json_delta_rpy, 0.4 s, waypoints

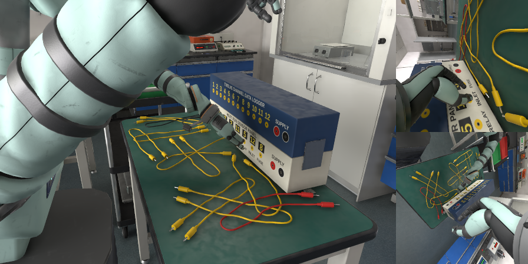R 499 -98 452, 46 -39 -80, 0 90 -44, 8, tips 13 25 105, 13 54 105, 6 37 63. L 585 193 69, 66 9 -75, -19 98 -5, 8, tips 13 -25 105, 13 -54 106, 6 -37 62. Base. Camera 255 -554 458, 24 89 -39, 97 -26 -1

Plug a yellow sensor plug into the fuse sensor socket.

{"right": {"position": {"x": 0.2, "y": -0.3, "z": 0.0}, "thumb": {"thumb_x": 0.1, "thumb_y": 0.0, "thumb_z": 0.0}, "index": {"index_x": 0.3, "index_y": 0.4, "index_z": 0.3}, "middle": {"middle_x": 0.0, "middle_y": 0.7, "middle_z": -0.5}}, "left": {"position": {"x": 20.5, "y": -9.2, "z": -14.5}, "rotation": {"roll": 9.4, "pitch": 7.4, "yaw": -2.7}, "grip": 0.11, "thumb": {"thumb_x": -0.7, "thumb_y": -0.3, "thumb_z": -0.2}, "index": {"index_x": 0.6, "index_y": 0.3, "index_z": 0.0}, "middle": {"middle_x": 0.0, "middle_y": 0.0, "middle_z": 0.1}}}
